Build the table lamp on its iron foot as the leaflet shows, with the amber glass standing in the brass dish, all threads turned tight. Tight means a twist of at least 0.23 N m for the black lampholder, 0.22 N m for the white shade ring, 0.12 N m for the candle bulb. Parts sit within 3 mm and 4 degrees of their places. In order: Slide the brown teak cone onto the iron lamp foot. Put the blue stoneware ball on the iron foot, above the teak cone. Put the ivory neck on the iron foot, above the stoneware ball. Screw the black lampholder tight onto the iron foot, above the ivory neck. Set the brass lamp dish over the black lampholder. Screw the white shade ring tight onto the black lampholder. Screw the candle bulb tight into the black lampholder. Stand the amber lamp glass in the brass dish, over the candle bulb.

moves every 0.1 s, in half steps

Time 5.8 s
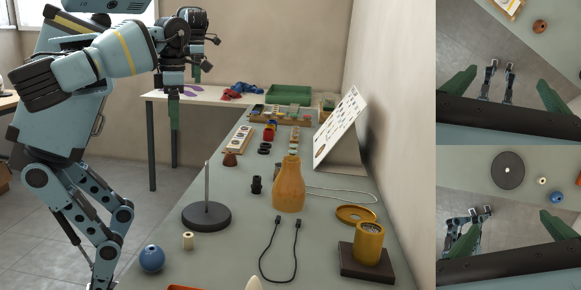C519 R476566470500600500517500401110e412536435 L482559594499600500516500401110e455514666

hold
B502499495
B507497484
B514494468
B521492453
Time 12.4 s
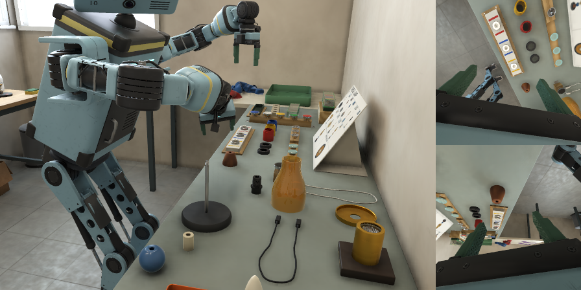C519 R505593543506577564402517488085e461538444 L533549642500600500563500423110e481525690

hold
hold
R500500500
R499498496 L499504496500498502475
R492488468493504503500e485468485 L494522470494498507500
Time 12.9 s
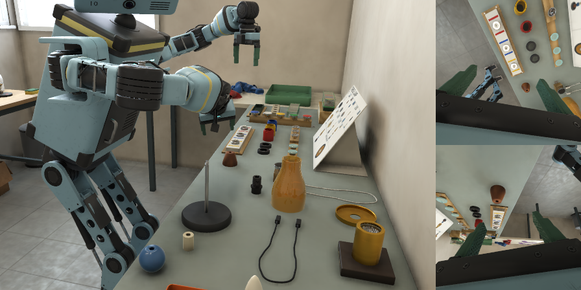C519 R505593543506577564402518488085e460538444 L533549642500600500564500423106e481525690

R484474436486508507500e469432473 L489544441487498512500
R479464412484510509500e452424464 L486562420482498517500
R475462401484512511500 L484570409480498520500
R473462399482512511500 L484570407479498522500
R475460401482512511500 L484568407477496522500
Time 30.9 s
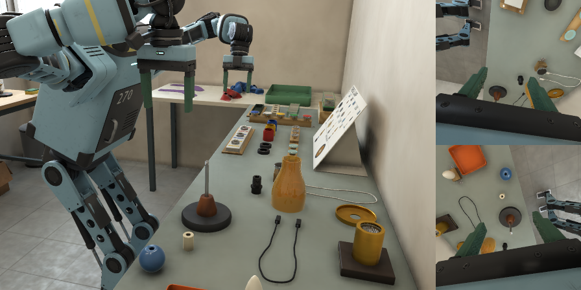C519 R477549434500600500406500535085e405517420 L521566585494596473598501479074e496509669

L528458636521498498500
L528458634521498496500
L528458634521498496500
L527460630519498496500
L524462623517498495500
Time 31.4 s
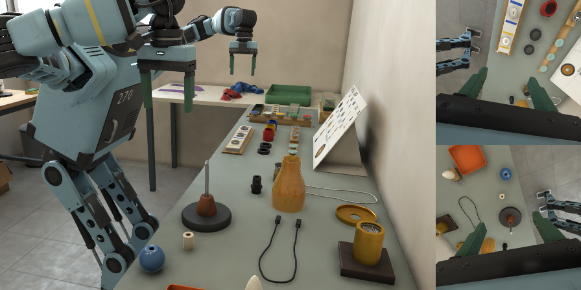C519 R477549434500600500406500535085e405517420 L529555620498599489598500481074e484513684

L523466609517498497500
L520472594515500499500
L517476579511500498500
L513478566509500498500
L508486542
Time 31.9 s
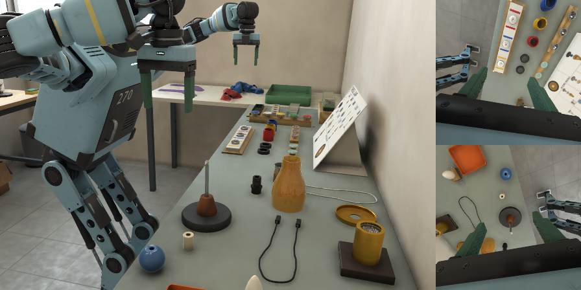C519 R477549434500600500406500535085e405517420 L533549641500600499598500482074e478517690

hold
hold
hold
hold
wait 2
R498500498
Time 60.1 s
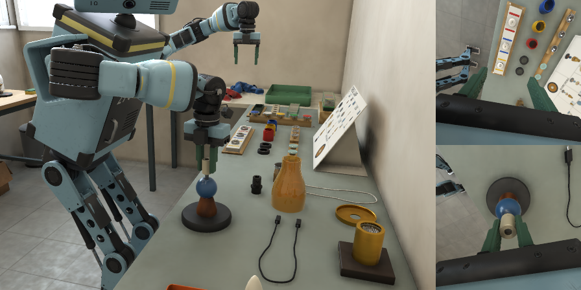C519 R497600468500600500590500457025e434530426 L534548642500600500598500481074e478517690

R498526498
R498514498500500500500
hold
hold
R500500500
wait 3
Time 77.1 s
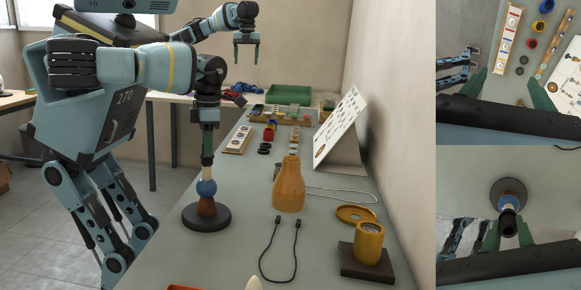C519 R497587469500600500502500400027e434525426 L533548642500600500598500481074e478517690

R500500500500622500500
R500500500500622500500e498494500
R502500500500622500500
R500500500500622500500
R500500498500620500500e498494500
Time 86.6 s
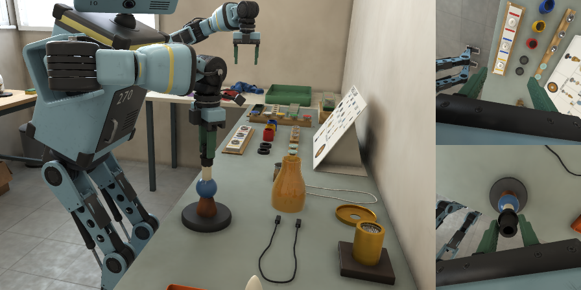C519 R497587469500600500554500416036e434526426 L533548642500600500598500481074e478517690

R502500500500380500500
R500500500500380500500e500498500
R500502500500380500500
R500500500500382500500
R500498500500382500500e500502500
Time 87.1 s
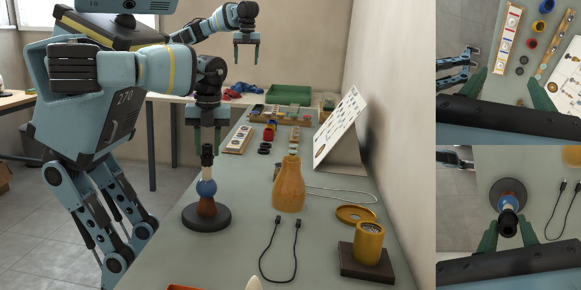C519 R497587469500600500599500510036e434527426 L533548642500600500598500481074e478517690

R500500500500384500500
R500500500500384498500
R500502500500384500500e496502497
R500500500498386500500
R500500500498386498500
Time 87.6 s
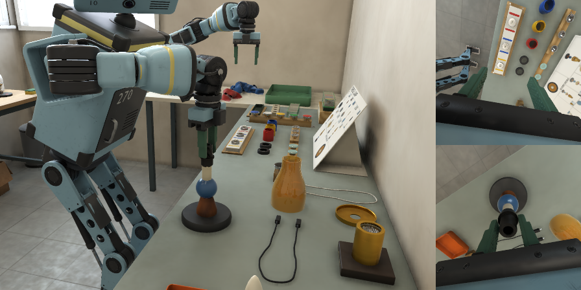C519 R497587469500600500548500587036e434527426 L533548642500600500598500481074e478517690

R500500500500386500500e496504497
R500500500500386500500
R502500500500390500500
R500500500500426500500
hold
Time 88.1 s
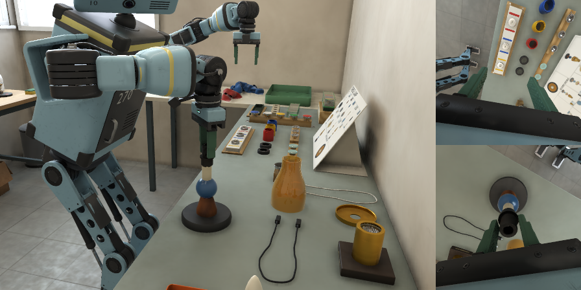C519 R498587469500600500456500590036e434529425 L533548642500600500598500481074e478517690

hold
R500500500500500500500
hold
R500500500500500500464
R500500500500502500500
R500500500500510500500e498492500
R500500500500546500500e498492500
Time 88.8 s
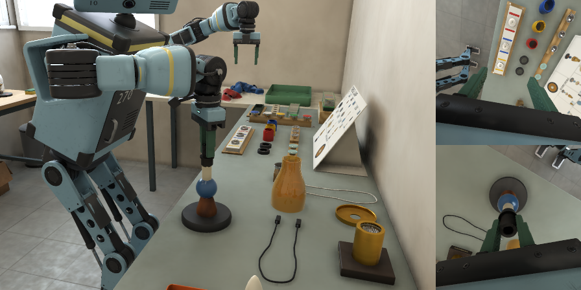C519 R497587469500600500458500591027e434528425 L533548642500600500598500481074e478517690

R500500500500588500500
R500502500500610500500
R500502500500612500500e498492500
R500502500500614500500
R500502500500616500500
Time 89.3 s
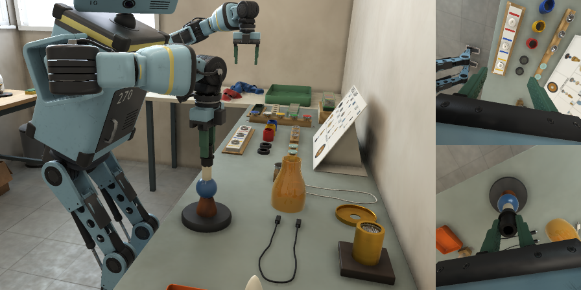C519 R497587468500600499549500587027e434527426 L533548642500600500598500481074e478517690

R500502500502618500500e498494500
R500502502502618500500
R500502502502618500500
R500502502502620500500
R500502502502622500500e498494500
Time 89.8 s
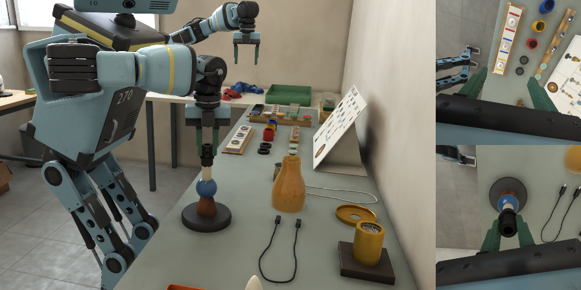C519 R497587468500600499600500496027e434527426 L533548642500600500598500481074e478517690

R500502502502620500500
R500502502502622500500
R500502502502620500500e498496500
R502502502502620500500
R502502502502620500500
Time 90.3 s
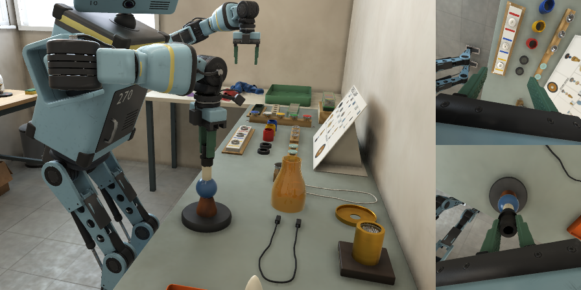C519 R497587469499600500541500409027e434525426 L533548642500600500598500481074e478517690

R502502502500622500500e500498500
R502502500500620498500
R502502500500620498500e496490499
R502502500500620500500
R502502500500622500500
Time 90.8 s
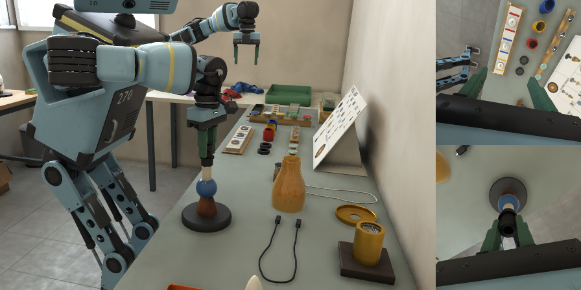C519 R497587469499600500436500423027e434524426 L533549642500600500598500481074e478517690

R502502500500620498500
R502502500500622500500e498494500
R502502500500620500500
R500502498500620500500e498494500
R500502498500618500500
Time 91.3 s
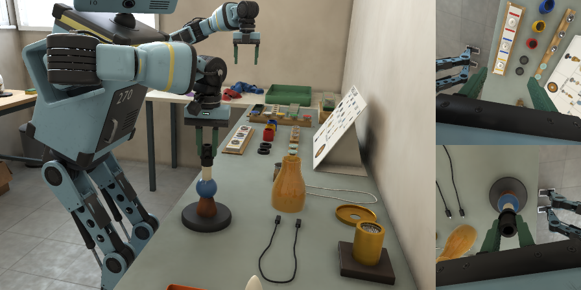C519 R497587469500600500403500524027e434523426 L533548642500600500598500481074e478517690

R500502500500590500500
R500502500500546500500
hold
hold
R500500500500498500518
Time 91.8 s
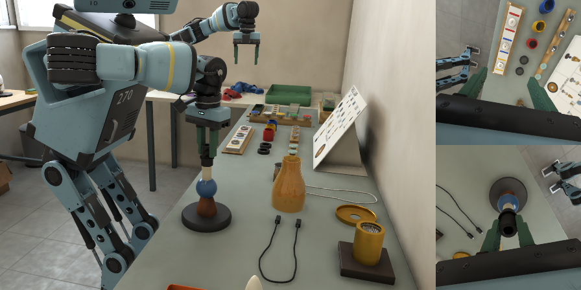C519 R497588469500600500421500561027e434523426 L533548642500600500598500481074e478517690

R500500500500490500500e500494500
R500500500500450500500e498496500
R500500500500408500500
R500500500500390500500
R500500498500388500500e496502497
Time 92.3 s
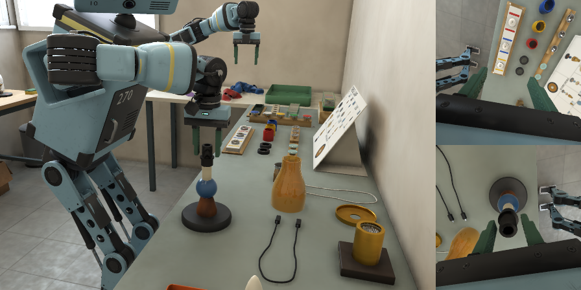C519 R497588469500600500400500510045e434523426 L533548642500600500598500481074e478517690

R500500498500384498500
R500500500500386498500
R498502500500386500500e502504500
R500500500498386500500
R502504500498384500500
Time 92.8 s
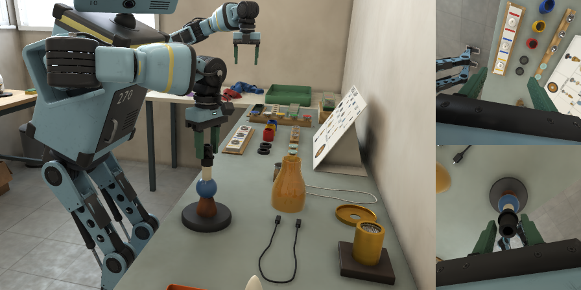C519 R497588468500600500443500418045e433524426 L533548642500600500598500481074e478517690

R500508500500384500500e504508501
R500510500500386500500e502504500
R500508500500386500500e502504500
R500510500500386500500e502504500
R500510500500386500500
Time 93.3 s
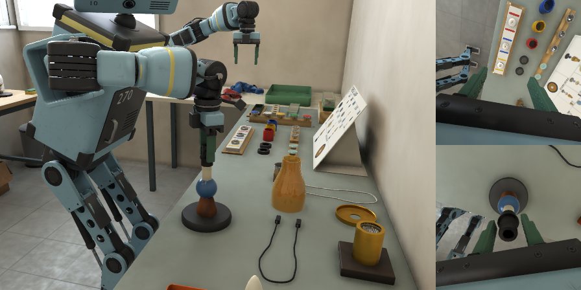C519 R497590469500600500545500411045e434526426 L533548642500600500598500481074e478517690

R500510500500386500500
R500510500500394500500
R500506500500432500500e500498500
R500502500500476500500
hold
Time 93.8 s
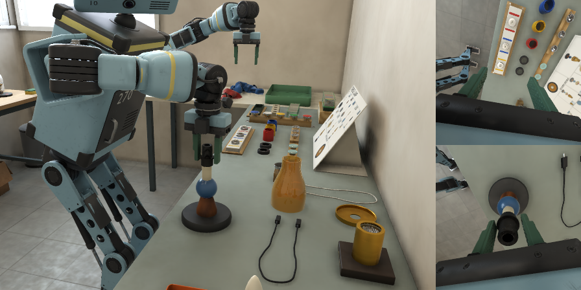C519 R497592469499600500593501463045e434527426 L533548642500600500598500481074e478517690

hold
R500500500500502500460
R500500500500510500460
R500500500500546500460
R500500500500586500490
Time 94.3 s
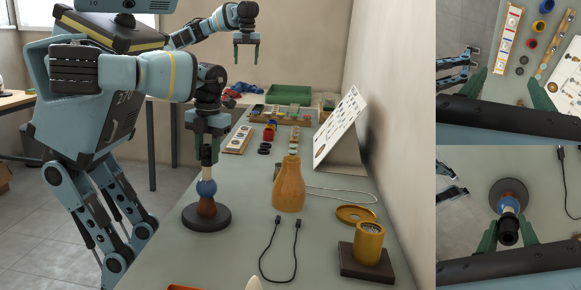C519 R497592469499600500581501442036e434527426 L533548642500600500598500481074e478517690

R500500500500604500490
R500500500500606500490e498494500
R500500500500608500500
R500500500500608500500
R500500500500608500500e498496500
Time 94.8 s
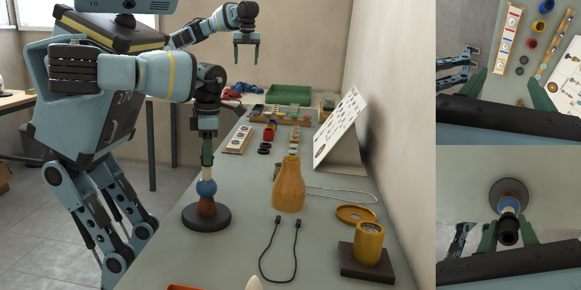C519 R497592469500600500496500400036e434527426 L533548642500600500598500481074e478517690

R500500500500606500500
R500500500500606500500
R500500500500604502500e504492503
R500500500500590502500
R500500500500568500500
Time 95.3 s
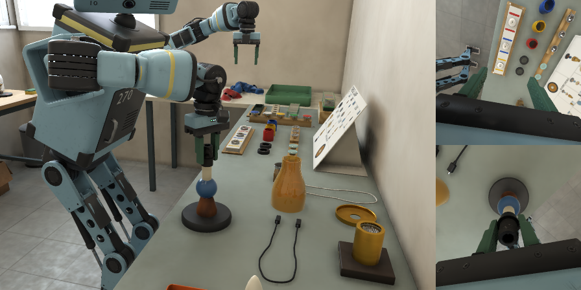C519 R497592469500600500420500440036e434526426 L533548642500600500598500481074e478517690

R500500500500548500500
R500500502500534500500
R500500502500518500500
hold
hold
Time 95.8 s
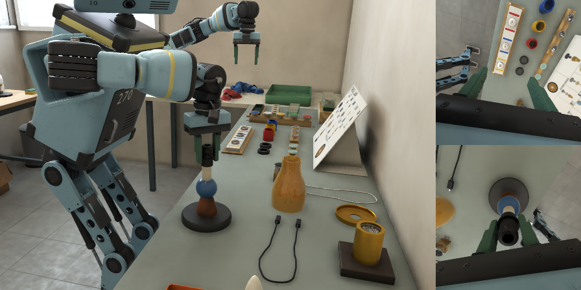C519 R497592469500600500409500458036e434526426 L533548642500600500598500481074e478517690

R500500500500522500500
R500500500500538500500
R500500502500528500500
hold
hold
hold
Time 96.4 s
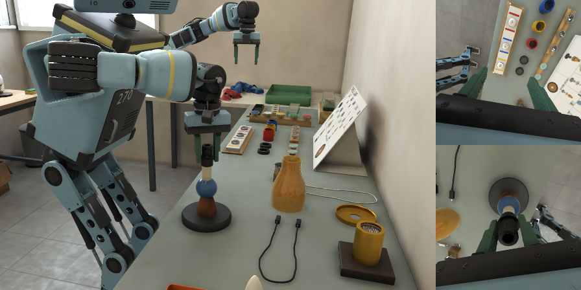C519 R497592469500600500404500474036e434526426 L533548642500600500598500481074e478517690

R500500502500504500518
hold
hold
hold
R500486498
